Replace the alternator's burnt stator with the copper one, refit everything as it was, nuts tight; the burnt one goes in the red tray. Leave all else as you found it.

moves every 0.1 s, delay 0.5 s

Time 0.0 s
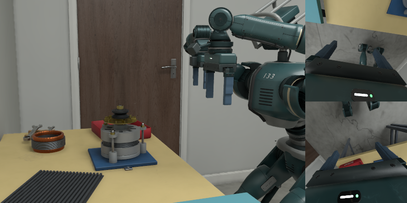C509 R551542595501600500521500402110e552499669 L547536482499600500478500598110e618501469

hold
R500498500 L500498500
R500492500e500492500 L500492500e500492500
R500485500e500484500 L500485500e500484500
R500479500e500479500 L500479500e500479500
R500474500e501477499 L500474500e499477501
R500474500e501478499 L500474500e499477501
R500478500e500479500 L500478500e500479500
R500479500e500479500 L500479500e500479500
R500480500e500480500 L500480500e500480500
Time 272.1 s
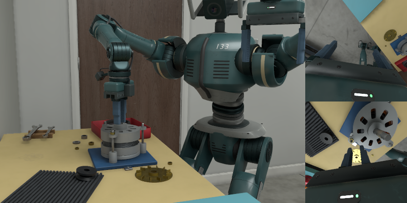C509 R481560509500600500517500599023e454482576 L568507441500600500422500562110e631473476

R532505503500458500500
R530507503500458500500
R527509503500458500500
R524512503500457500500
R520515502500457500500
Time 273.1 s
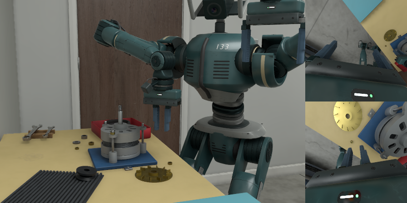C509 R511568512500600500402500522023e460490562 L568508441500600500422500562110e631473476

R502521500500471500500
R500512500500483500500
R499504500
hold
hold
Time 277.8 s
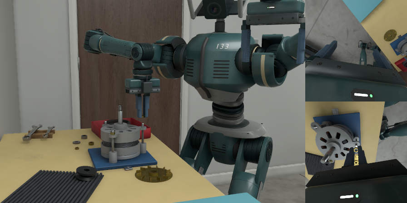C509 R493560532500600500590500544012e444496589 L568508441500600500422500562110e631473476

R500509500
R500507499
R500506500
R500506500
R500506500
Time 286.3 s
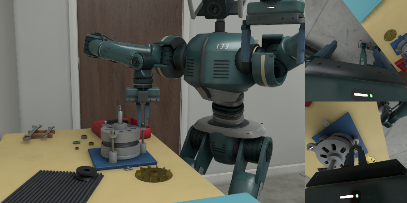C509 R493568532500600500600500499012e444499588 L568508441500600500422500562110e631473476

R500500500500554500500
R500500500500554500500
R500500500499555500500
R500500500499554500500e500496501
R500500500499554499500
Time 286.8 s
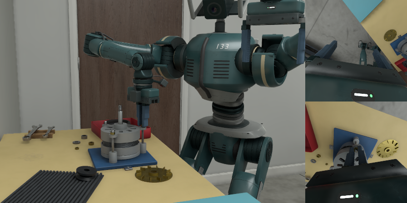C509 R493568532500600500555500417012e444498587 L568508441500600500422500562110e631473476

R500500500500554499500
R500500500500554500500e501497499
R500500500500554500500
R500500500500555500500e501495500
R500500500500555500500
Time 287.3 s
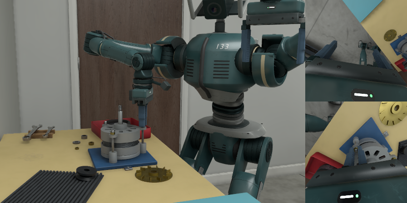C509 R493568532500600500451500413012e444496587 L568507441500600500422500562110e631473476

R500500500500554500500
R500500500499554500500e501495500
R500500500499554500500
R500500500500555500500
R500500500500555499500
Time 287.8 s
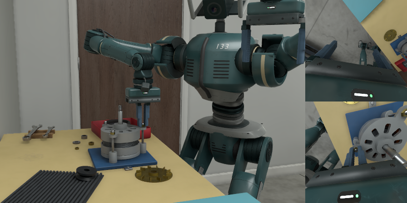C509 R493568532500600500401500485012e445495587 L568508441500600500422500562110e631473476

R500500500500554499500e501493501
R500500500500554500500
R500500500500555500500
R500500500499555500500
R500500500499551500500
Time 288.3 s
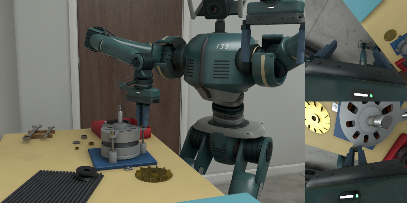C509 R493568532500600500435500576012e445493587 L568508441500600500422500562110e631473476

R500500500500532500500
R500500500500512500500
hold
hold
R500500500500499500510
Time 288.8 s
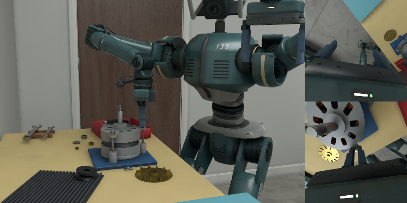C509 R493568532500600500529500596012e446491587 L568508441500600500422500562110e631473476

R500500500500499500508
hold
hold
R500500500500497500500
R500500500500478500500e500498501
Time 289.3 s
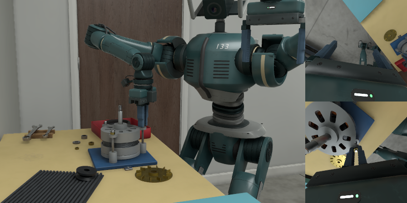C509 R493568532500600500547500588012e446491586 L568508441500600500422500562110e631473476

R500500500500458500500
R500500500500448500500
R500500500500446500500
R500500500500446500500
R500500500500445501500e499503500
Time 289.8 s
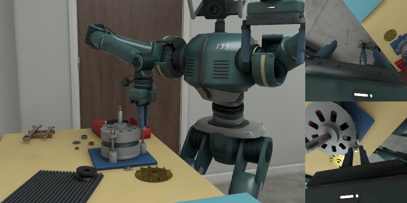C509 R493568532500600500541500591020e446490587 L568508441500600500422500562110e631473476

R500500500500445501500
R500500500500445500500
R500500500501446500500e499502501
R500500500500446501500
R500500500500445501500
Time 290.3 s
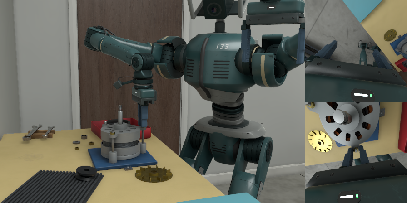C509 R493568532500600500440500580020e445493587 L568507441500600500422500562110e631473476

R500500500500446500500e499502501
R500500500500446500500
R500500500500446500500
R500500500501446500500
R500500500500446501500e499501501
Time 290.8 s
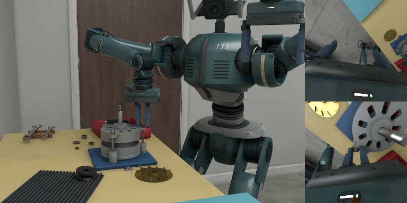C509 R493568532500600500400500502020e445495587 L568508441500600500422500562110e631473476

R500500500500446501500
R500500500500446500500
R500500500501446500500
R500500500500446500500e500501500
R500500500500446501500
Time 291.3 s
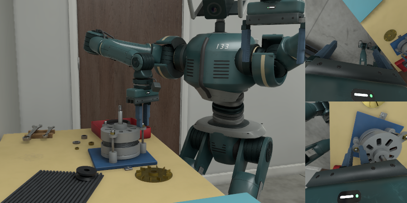C509 R493568532500600500445500416020e444497587 L568508441500600500422500562110e631473476

R500500500500445501500
R500500500500445500500
R499500500501446500500e500501500
R500500500501445501500
R501500500500449501500
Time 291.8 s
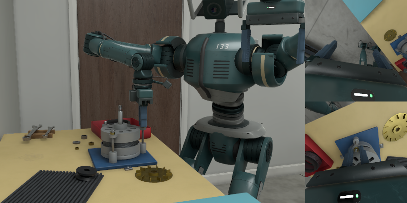C509 R493568532500600500549500413020e444498588 L568508441500600500422500562110e631473476

R500500500500468500500
hold
hold
R500500500500500500500
hold
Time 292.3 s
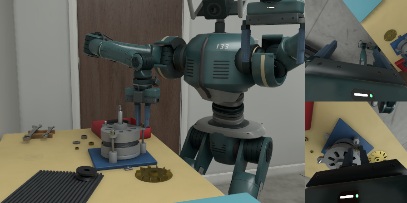C509 R493568532500600500599500485020e444499587 L568508441500600500422500562110e631473476

hold
R501500500500500500480
hold
hold
hold
R500500500500504500500
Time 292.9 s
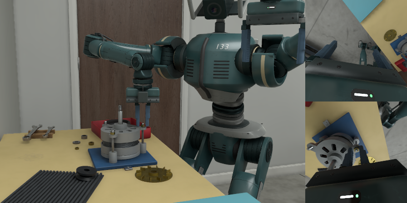C509 R493568532500600500600500504020e444500588 L568508441500600500422500562110e631473476

R500500500500523500500e501496499
R500500500500543500500
R500501500500552499500
R500501500499553499500
R500500500499554500500e501496500
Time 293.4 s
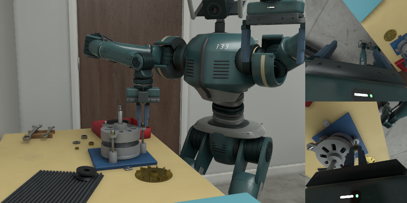C509 R493568532500600500600500502012e444500587 L568508441500600500422500562110e631473476

R500500500500555500500
R500500500500555499500
R500500500500554499500e500497501
R500500500500554500500
R500500500499555500500
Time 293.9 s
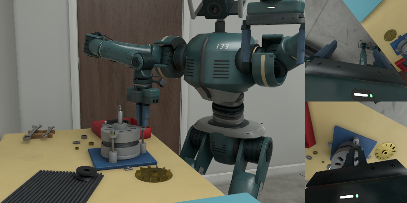C509 R493568532500600500564500423012e444498587 L568508441500600500422500562110e631473476

R500500500499554500500e501497500
R500501500500554500500
R500501500500554500500
R500501500499554500500e500496501
R500500500499555500500
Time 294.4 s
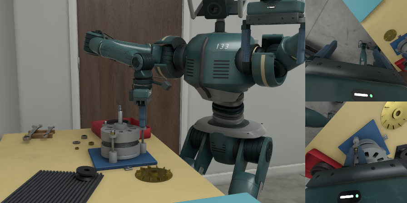C509 R493568532500600500469500405012e444497587 L568508441500600500422500562110e631473476

R500500500500554499500
R500500500500555499500e501496500
R500500500500554500500
R500500500500554500500
R500500500500555500500
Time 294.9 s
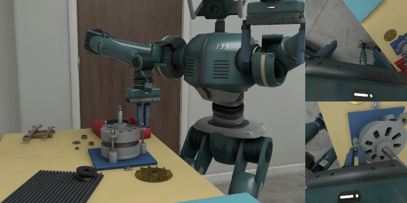C509 R493568532500600500403500475012e445495587 L568508441500600500422500562110e631473476

R500500500500554500500e501495500
R500500500499554500500
R500501500499555500500
R500501500500554500500e501495499
R500500500500554499500
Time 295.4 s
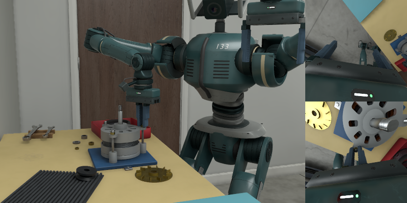C509 R493568532500600500428500569012e445494587 L568508441500600500422500562110e631473476

R500500500500550499500
R500500500500532500500
R500500500500512500500
hold
hold
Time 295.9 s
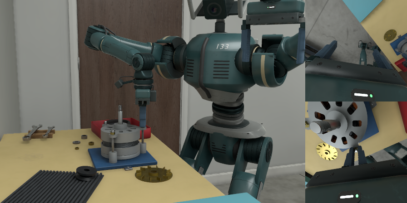C509 R493568532500600500520500598012e446491587 L568507441500600500422500562110e631473476

R500500500500500500511
hold
hold
hold
R500495500500499500500
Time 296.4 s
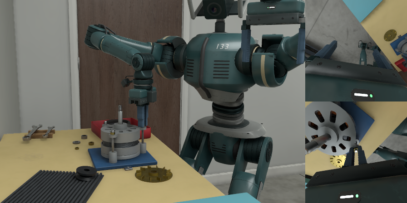C509 R493568532500600500547500588012e446491587 L568508441500600500422500562110e631473476

R500484501500497500500
R500470501500491500500
R500458500500483500500e503480511
R495452501500477500500
R488455504500473500500
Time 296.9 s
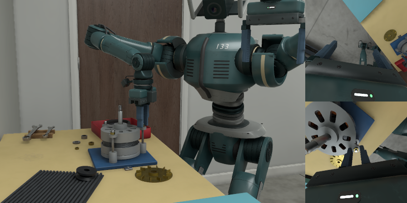C509 R493567532500600500546500589023e446491587 L568508441500600500422500562110e631473476

R477466507500470500500
R464481510501468500500
R455497513501470501500
R451509514500473501500
R450515514500475500500
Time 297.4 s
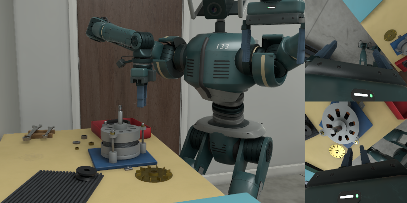C509 R491546533500600500515500599023e447483594 L568508441500600500422500562110e631473476

R450516514500475500500
R450516514500475501500e498514527
R450516514500475501500
R452518514500475501500
R454523513500473501500
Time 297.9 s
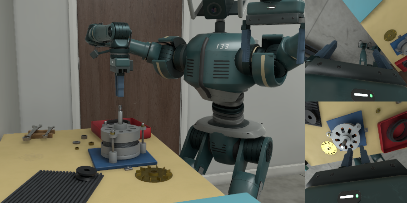C509 R467545540500600500463500593023e442491611 L568508441500600500422500562110e631473476

R461531511500472501500
R470541508500471501500
R480547505500472501500
R490550502500473500500e498513496
R497545501500478500500e498511493
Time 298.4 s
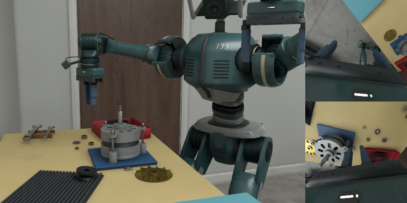C509 R441555547500600500425500566023e441499623 L568508441500600500422500562110e631473476

R500533500500484501500e499507495
R500520500500491501500
R500508499500496500500
hold
hold
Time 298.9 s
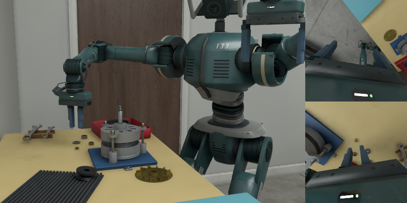C509 R432579550501600500403501523023e441507623 L567507441500600500422500562110e631473476

hold
R500506500
R500514500
R500519501
R500520500
R500517500
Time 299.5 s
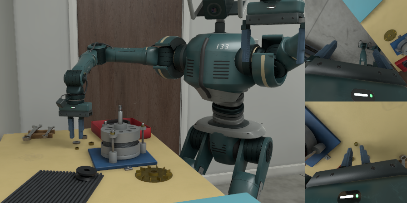C509 R432584550500600500401500514023e440508622 L568508441500600500422500562110e631473476

R500512500
R500506500
hold
hold
R500500500499500500477
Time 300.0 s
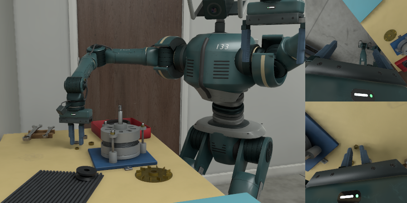C509 R432592550500600500401500515023e440511620 L568508441500600500422500562110e631473476

hold
R500500500500500500500
hold
R500498500500499500500
R500491500500492500500
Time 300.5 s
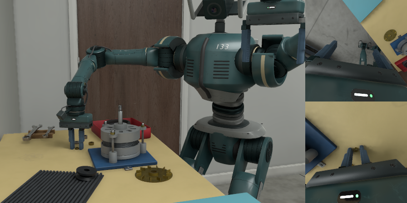C509 R432595550500600499401500515016e440512620 L568508441500600500422500562110e631473476

R500482500500483500500
R500476500500472500500
R500473500500462501500
R502473500501457501500e501489504
R504474499501457500500
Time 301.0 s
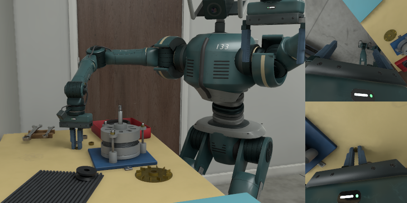C509 R432593550500600500400500510012e440511620 L568508441500600500422500562110e631473476

R506476498501457500500
R508477497500456500500
R510478497500456500500
R512480496500457500500
R515482494500456500500e500493495
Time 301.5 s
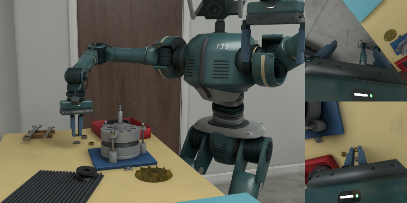C509 R433579550500600500416500445012e441507623 L568507441500600500422500562110e631473476

R517483494501457500500e500491494
R519484493501457500500e500491493
R521485492500456500500
R522487492500456500500
R523487491500457500500
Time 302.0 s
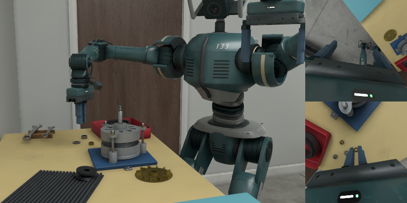C509 R439568548500600500482500402012e441504623 L568508441500600500422500562110e631473476

R524488491500457500500
R524489492500456500500
R520494493500457500500e500494488
R516500494500457501500
R510506496500463500500
